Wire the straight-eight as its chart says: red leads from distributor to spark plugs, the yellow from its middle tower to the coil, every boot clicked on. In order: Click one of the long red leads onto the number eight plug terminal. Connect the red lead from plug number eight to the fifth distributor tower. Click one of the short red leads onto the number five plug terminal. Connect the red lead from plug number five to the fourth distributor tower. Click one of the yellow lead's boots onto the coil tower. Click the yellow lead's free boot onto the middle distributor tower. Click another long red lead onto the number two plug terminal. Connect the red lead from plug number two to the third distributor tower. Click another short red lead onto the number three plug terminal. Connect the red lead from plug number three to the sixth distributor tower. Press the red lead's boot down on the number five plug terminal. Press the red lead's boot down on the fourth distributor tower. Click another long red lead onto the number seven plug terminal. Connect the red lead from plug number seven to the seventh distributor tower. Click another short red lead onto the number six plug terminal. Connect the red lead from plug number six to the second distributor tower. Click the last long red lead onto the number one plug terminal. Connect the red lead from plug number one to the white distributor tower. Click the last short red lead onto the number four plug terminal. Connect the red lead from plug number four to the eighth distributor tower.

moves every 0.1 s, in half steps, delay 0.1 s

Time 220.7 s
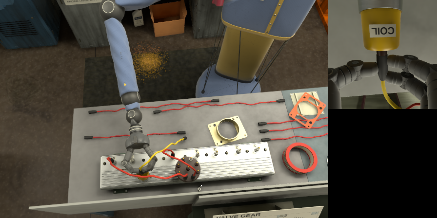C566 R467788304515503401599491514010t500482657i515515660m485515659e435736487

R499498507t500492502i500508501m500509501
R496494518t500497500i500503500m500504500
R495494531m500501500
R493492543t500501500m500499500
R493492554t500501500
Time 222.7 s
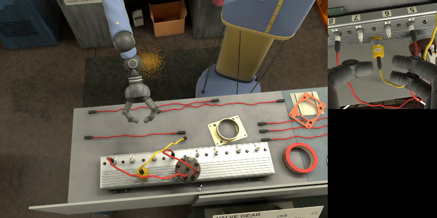C566 R468779359509561421598482497027t500475659i515524660m485524660e426708533

R564542508547510500500
R574558506545510502500
R581564505544510503500
R584566505541510503500
R585568506541510503500
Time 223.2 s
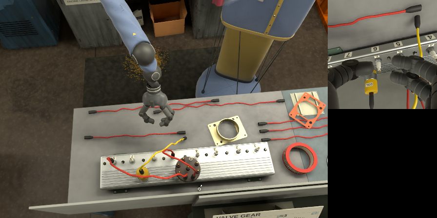C566 R487793362503587451597486481027t500475659i515524660m485524660e427702501

R584568505540510505500
R586570502540510505500e567502324
R583566493537510505500
R576558481530506503500
R560548477521504501500e572490381
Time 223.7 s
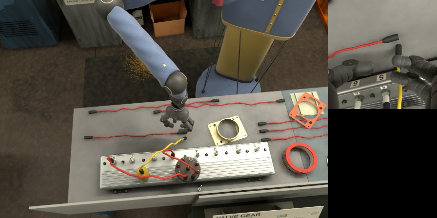C566 R507810362497598481595497470027t500475659i515524660m485524660e441702460

R540530480513502498500e557472414
R522512488e534484447
R508506500503500500500
hold
hold
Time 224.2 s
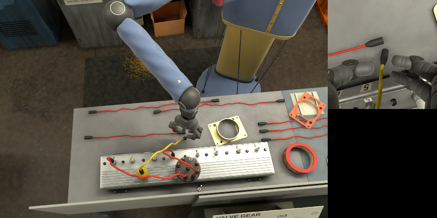C566 R518818358497600493595501469027t500475659i515524660m485524660e452698443

hold
hold
R502510504499496499500
R503524508499490499500
R506536511500486500500
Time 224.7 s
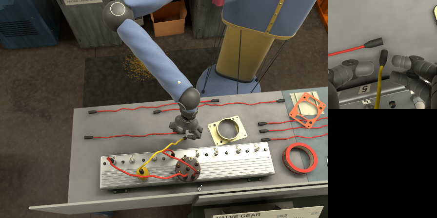C566 R518820358498600492596500471027t500475659i515524660m485524660e452699443

R509542511499484501500
R509542508499484501500
R504536507499486499500
R497526500499492499500
R491516492
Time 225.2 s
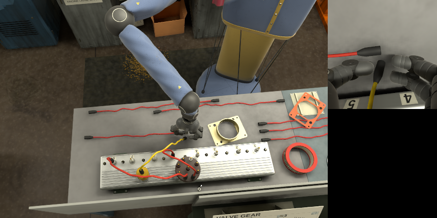C566 R520830359498600492599500484027t500475659i515524660m485524660e453705442

R490510488500498500500
R491508489
R494504495e512506484
Re512504484
hold
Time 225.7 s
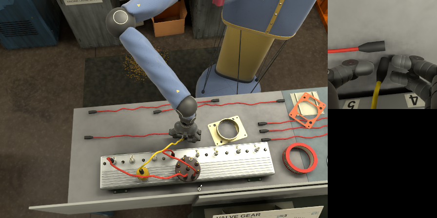C566 R518833356498600492599500485027t500475659i515524660m485524660e453706441

hold
Rt500504500i500496500m500496500
R497500503t500505500i500495500m500495500
Rm500495500
R499500504t500503500i500495500m500495500
Rt500503500i500495500m500495500
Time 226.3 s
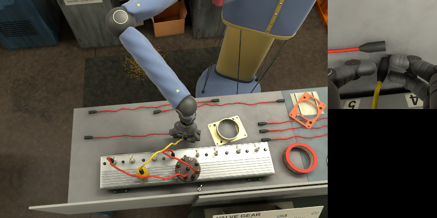C566 R518833356498600492599500485020t500478659i515521660m485521660e453706441

Rt500503500m500495500
Rt500503500i500495500m500495500
Rt500499500i500495500m500501500
Rm500501499
Ri500495500
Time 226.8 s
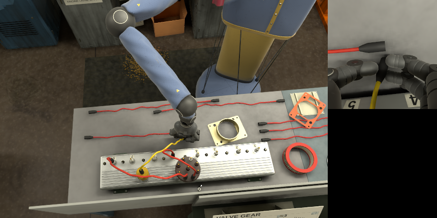C566 R518832356498600492599500485011t500481659i515514660m485516661e453706441

Ri500495501
Ri500495500
Rt500510495i500495496m500493497
Rt500519490i500489492m500486493
R500496503t500502500i500499500m500499500
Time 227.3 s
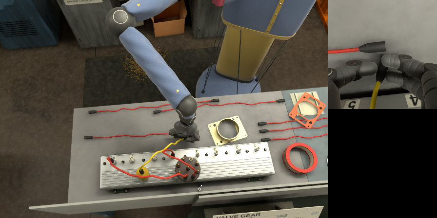C566 R518833356498600492599500485007t500481658i515507659m485516659e453706442

R500494503t500507497i500495499m500491496
R499492501t500513492i500492497m500484491
R497488503t500516490i500489493m500482490
R497484503t500517489i500489494m500480489
R499480501t500516491i500492496m500480490
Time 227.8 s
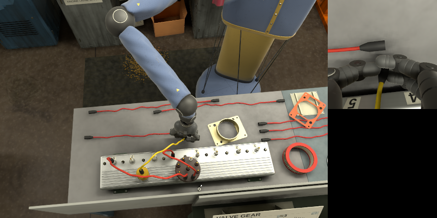C566 R518831356498600492599500485000t500486657i515498655m485517660e453705442

R499472501t500513493i500495498m500482491
R499464501t500509495i500498499m500485493
R499468504t500508496i500499499
R499480504m500486493e511488483
R500490503e512494481
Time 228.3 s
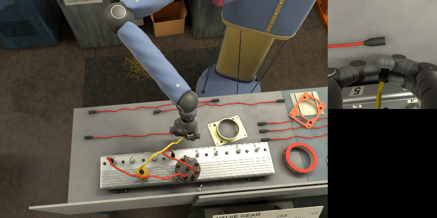C566 R518823356498600491599500485000t500486658i515498657m485517661e452701443

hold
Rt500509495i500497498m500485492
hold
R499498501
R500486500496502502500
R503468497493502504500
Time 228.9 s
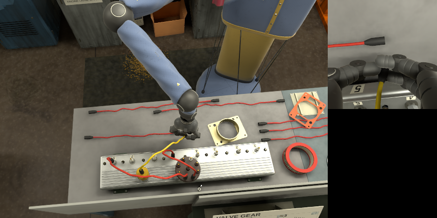C566 R518822356498600492599500485000t500486658i515498657m485517661e452699443

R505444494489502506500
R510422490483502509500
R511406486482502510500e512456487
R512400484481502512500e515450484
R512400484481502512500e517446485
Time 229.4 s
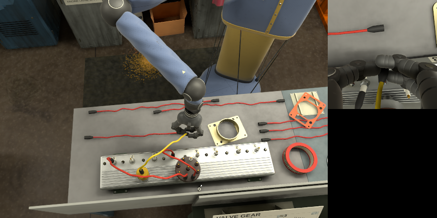C566 R520805353491598480598505483000t500486658i515498657m485517661e452690444

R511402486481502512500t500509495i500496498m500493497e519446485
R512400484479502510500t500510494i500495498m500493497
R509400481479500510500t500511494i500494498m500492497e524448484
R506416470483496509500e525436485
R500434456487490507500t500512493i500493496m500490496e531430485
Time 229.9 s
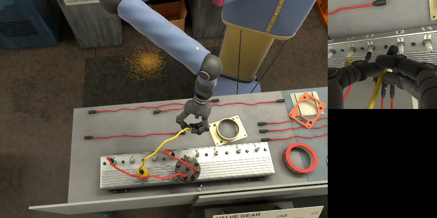C566 R523777347481590461597512480000t500489657i515499657m485510658e454673444

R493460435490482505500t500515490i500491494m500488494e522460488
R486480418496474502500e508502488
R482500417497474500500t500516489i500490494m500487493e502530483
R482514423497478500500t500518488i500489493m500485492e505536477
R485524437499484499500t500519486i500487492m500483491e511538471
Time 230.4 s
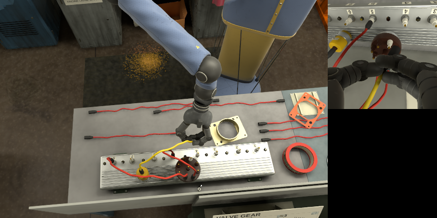C566 R521767328485587452599515496000t500490657i515498657m485510658e458664443

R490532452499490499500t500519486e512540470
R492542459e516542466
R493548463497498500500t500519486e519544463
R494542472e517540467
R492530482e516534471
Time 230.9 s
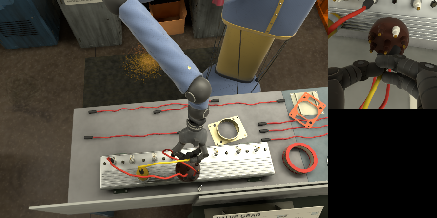C566 R518776313489586451599515505000t500491657i515498657m485509658e460672438

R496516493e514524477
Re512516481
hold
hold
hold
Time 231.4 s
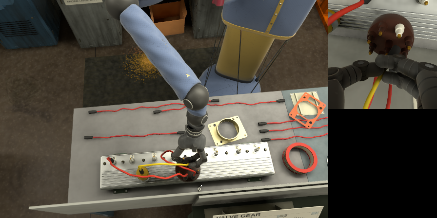C566 R518780310489586450599515505000t500491657i515498657m485509658e460675436

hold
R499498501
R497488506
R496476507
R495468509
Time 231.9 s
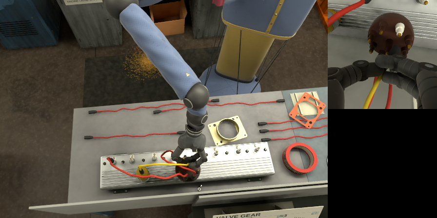C566 R517779310489586450599515505000t500491657i515498657m485509658e460674436

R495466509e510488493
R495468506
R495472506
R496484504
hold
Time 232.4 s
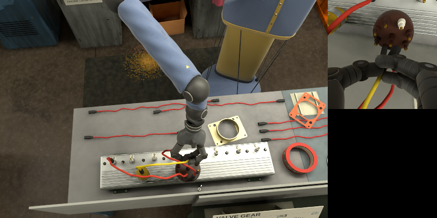C566 R516770311489586450599515505000t500491657i515498657m485509658e459669439

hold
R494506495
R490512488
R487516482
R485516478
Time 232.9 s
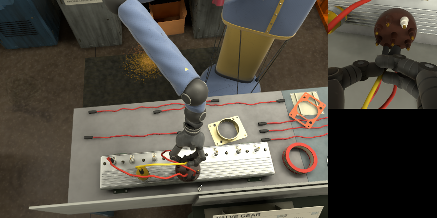C566 R515772309489586450599515505000t500491657i515498657m485509658e460670438

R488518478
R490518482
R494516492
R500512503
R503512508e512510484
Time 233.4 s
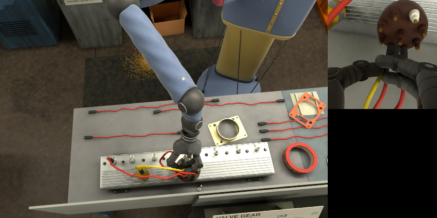C566 R512777304489586451599515505000t500491657i515498657m485509658e461674435

R505512510499500499500
R506510511
R507512513
R513512515
R516508518
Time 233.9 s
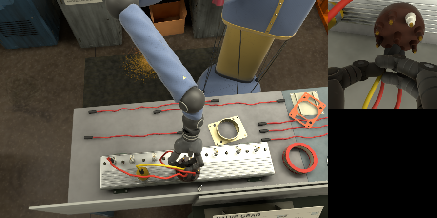C566 R514779306490586450599514505000t500491657i515498657m485508658e461674436

R515496517
R512496517
R507498510
hold
hold
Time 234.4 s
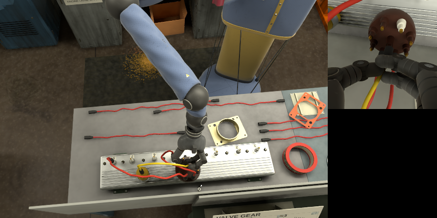C566 R517779308490586450599515505000t500491657i515498657m485508658e461674436

hold
Rt500517488i500491493m500487492
Rt500505495i500504499m500497497
Rt500491500i500517502m500509501
Rt500486502i500521503m500514502
Rt500485502i500519504m500515503
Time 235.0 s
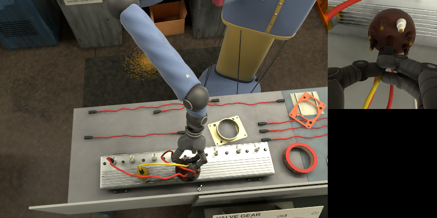C566 R517779308490586450599515505000t500489656i515502656m485509657e461674436

hold
Rt500497501i500506501m500503501
Rt500501500
Ri500503500
Ri500501500m500499500
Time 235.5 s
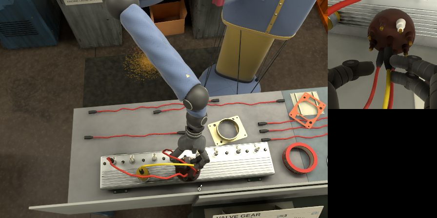C566 R517779308490586450599515505024t500476659i515521660m485523660e461674436

hold
Ri500499500
R500504506
R500512508500500503500
R500518508502500504500
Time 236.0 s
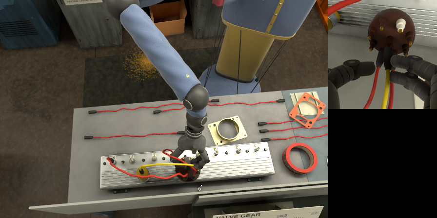C566 R517779308490586450599515505023t500477658i515522660m485522660e461674436

R500520508502502504500
R500520508502502504500
R500520508503502503500
R499514507
R500506506501500501500
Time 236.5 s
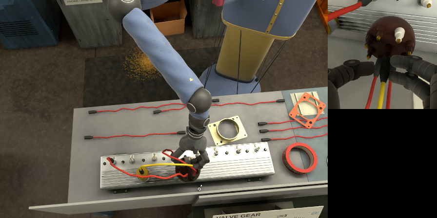C566 R518784310486586451598518504022t500477658i515522660m485522660e463676433

hold
hold
hold
hold
R500500500510498507500t500505500i500495500m500495500
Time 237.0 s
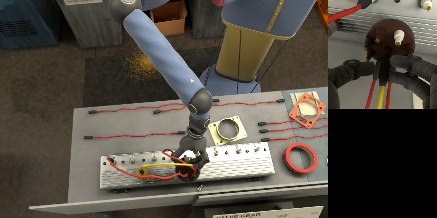C566 R518786310486587452598519504022t500477658i515522660m485522660e463676432

R501498499517496514500
R504498498517496514500i500495500m500495500e561484445
R503498500513496510500t500503500i500495500m500495500
R499496501507498504500t500503500i500495500m500499500
Rt500498500i500495500
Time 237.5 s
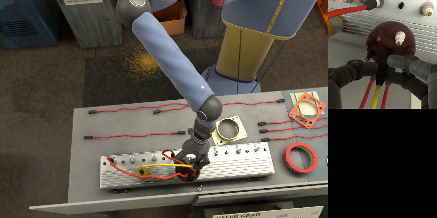C566 R518786309480590462596526510013t500481658i515517660m485518660e472672425

Ri500495500
Ri500495500m500500499
Ri500495500
Rt500505498i500498498m500496498
Rt500514493i500492495m500488495
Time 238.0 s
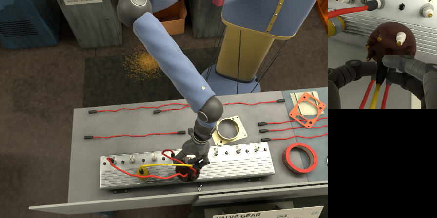C566 R518785309479591463596526511011t500480659i515509660m485517660e473671424

Rt500521488i500487491m500482491
Rt500520487i500486491m500481489
Rt500520487i500489494m500477487
Rt500517490i500494498m500478488
Rt500514492i500497499m500480490
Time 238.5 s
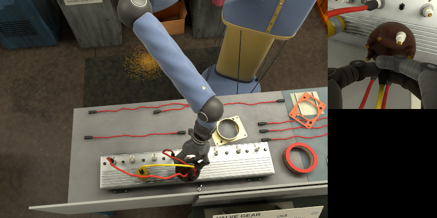C566 R518785309479591463596526511000t500486657i515499654m485518661e473671424

R499502504499500499500t500510494i500500501m500483491
R499506504497500497500t500508496i500501501m500484493
R499508504496500496500t500510495m500483492
R497510506494500495500t500512493i500498498m500482490
R497512506494500495500t500515491i500496497m500480489
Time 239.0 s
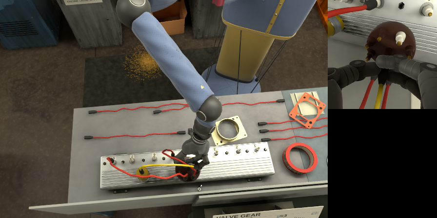C566 R518786309481590461596525510000t500486658i515499656m485517661e471672426

R497512506494500497500t500517489i500494496m500478488
R499510504494500497500t500519487i500493495m500477486
R500510506494500495500t500521485i500492494m500475484
R499512504494500495500
R499514504496500496500t500522486i500491494m500473484
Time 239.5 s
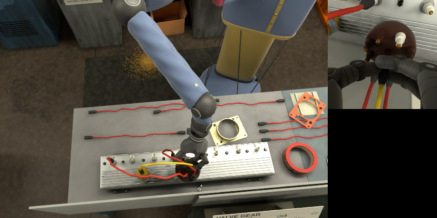C566 R518787310484589456597522508000t500486658i515498655m485517661e467675429

R500516506496500496500
R500520506496500496500
R497522506497500494500
R499522507497498494500t500523484m500475486
R499520507496498496500
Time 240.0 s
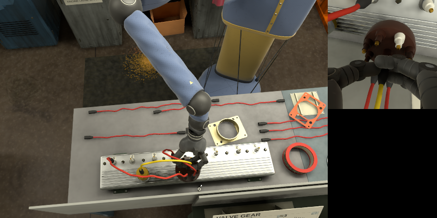C566 R518788310487587453598519507000t500486658i515497655m485517661e463678432

R499520507496500496500
R499524507496500496500
R499526507497500497500
hold
hold
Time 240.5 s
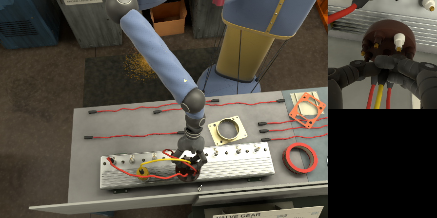C566 R518789310491585448599515507000t500486658i515497655m485517661e459681436

R500512506t500512493i500496497m500486494
R500500506t500500501i500499500m500499500
R500498506t500498500i500502500m500501500
R500496506t500497500i500503500m500503500
R500492506t500496500i500504500m500504500
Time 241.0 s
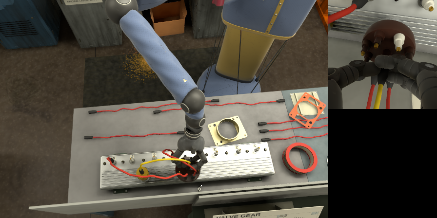C566 R518789310491585448599515507000t500485658i515498656m485518661e459680436

R499490504t500492500i500513501m500507499
R500482506t500490500i500522503m500509499e511494488
R502476510t500494500i500520504m500504499
R505472518i500514503m500500499
R504474528m500497500
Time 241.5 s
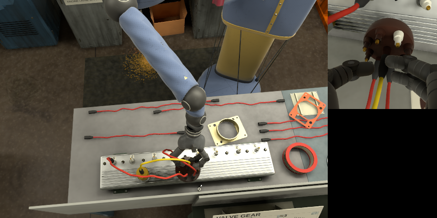C566 R518785311491585448599515507024t500475658i515517658m485526660e459677437

R503478547i500503501
R503486566
R502492576504500498500e486492520
R502498579510500498500
R502506588516500498500
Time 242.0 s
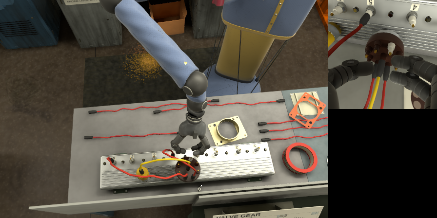C566 R519780323491585448599515507026t500475658i515523660m485524660e454674445

R503514596520498497500
R508518599523496497500e496498507
R514520599523492499500e503496497
R529520591521482504500e511496486
R545524584520474508500
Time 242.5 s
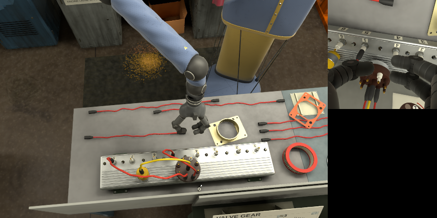C566 R522784350494593463599512512026t500475658i515523660m485524660e449671452

R559526578517466508500
R571526570516458509500
R575528560513456510500e545498438
R582530547512458508500e555502428
R587528530513460507500e563510419
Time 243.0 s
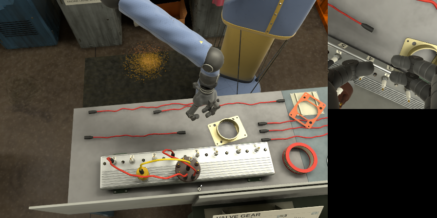C566 R539791370496597475587516546026t500475658i515523660m485524660e455670444

R591528514511462505500e570518415
R593528503509464505500e577518413
R596528500510464504500e584518414
R598528499510464504500e585518418
R598526499509464503500
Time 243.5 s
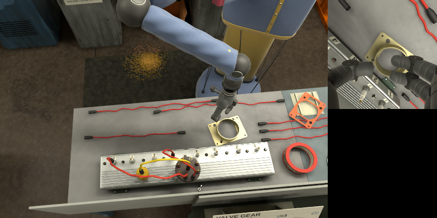C566 R565799374497599484563515576026t500475658i515523660m485524660e474671423

R598526499509464503500
R595526499507464501500
R596528500507464501500e590526439
R598528499507464501500e596524442
R598528499508464500500e593528448
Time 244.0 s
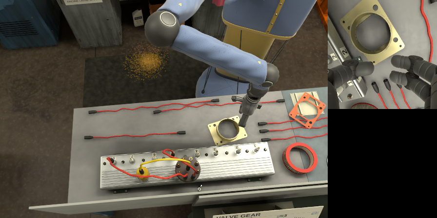C566 R592807373498600491533509594026t500475658i515523660m485524660e499675404

R598528499508464500500
R592528493507466498500
R589530488506468497500
R574536474504476498500
R560540457501484499500e580538474
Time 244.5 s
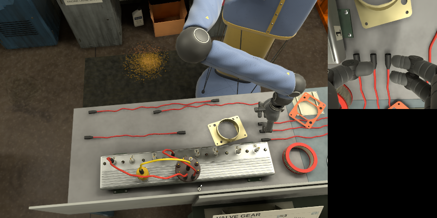C566 R619815370499600499500501600026t500475658i515523660m485524660e523682392

R545542444500492497500e569538480
R532540440
R520530453
R510518469
R504508487497500500500
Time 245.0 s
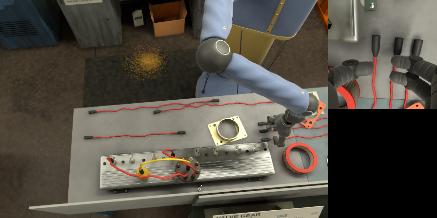C566 R631826355500600501492499600026t500475658i515523660m485524660e539690388

R500502500
hold
hold
R483518498513502501500t500504501i500496501m500496500
R469534492527502503500t500505501m500495500
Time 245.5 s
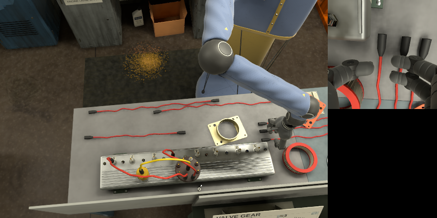C566 R632827354500600500492500600026t500475658i515523660m485524660e540690387

R469538492527502503500t500505500i500495500m500495500
R476532496520500502500t500504500i500494500m500495500
R487524505513500501500t500503500i500494500m500495500
R495516506t500503500i500495500m500495500
R496510504t500500499i500499500m500495500
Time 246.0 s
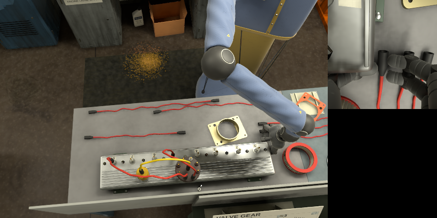C566 R625836352498598520493479598013t500481659i515516660m485517660e544699386

Rt500498500m500495500
Rt500499500i500499500m500499500
R497506503t500503499i500497499m500499499
hold
hold
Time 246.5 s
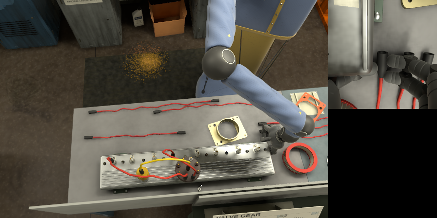C566 R625836353498598521493479598011t500481658i515516660m485513660e544699386

R497500503
R499496501m500498499
R499488501
R497480503
R496468504t500503499i500497499m500497499
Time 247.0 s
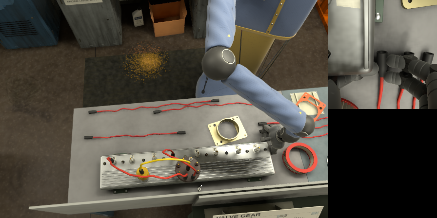C566 R625835352498598521493479598009t500482658i515515660m485513660e544698386

R499460504
R502464504t500504499i500496499
R500478506t500505498m500496498
R497490503m500495498
Rt500506497i500495498
